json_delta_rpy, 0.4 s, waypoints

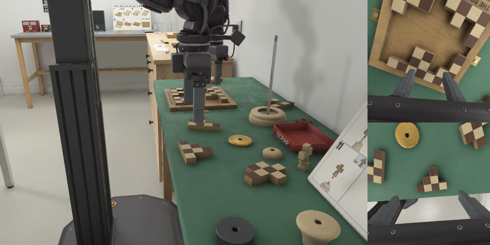R 184 -342 112, 0 0 -100, 0 -100 0, 110. L 326 73 66, 1 0 -100, -32 95 0, 51. Base. Camera 73 -962 325, 13 92 -37, 99 -14 0

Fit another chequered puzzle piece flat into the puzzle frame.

{"right": {"position": {"x": 0.2, "y": 0.3, "z": 0.1}, "rotation": {"roll": -0.1, "pitch": 0.0, "yaw": 0.0}}, "left": {"position": {"x": 10.1, "y": 46.3, "z": 6.5}, "rotation": {"roll": 0.0, "pitch": 0.1, "yaw": 39.6}, "grip": 0.72}, "base": {"forward": 0.0, "left": -0.1, "turn_left": 0.0}}
